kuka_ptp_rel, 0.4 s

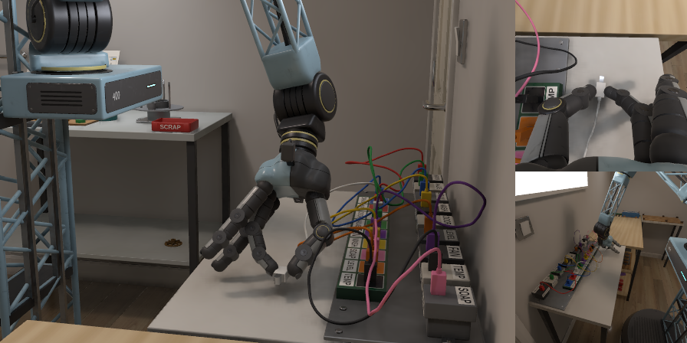R joints 41 50 24 121 82 -53 69, 545 -357 47, -4 -61 -79, -100 7 0, 12, tips 0 -21 176, 30 105 172, 0 15 178, -30 104 173. Torso joints 597. Base. Camera 673 -1274 394, -17 96 -22, 98 18 0

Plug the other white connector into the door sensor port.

PTP_REL {A1 8.82, A2 -10.01, A3 5.04, A4 8.01, A5 7.73, A6 10.55, A7 -9.32}
GRIP(0.3)
SET_thumb({thumb_x 0.0, thumb_y -1.3, thumb_z 0.1})
SET_middle({middle_x 0.0, middle_y 1.7, middle_z 0.3})
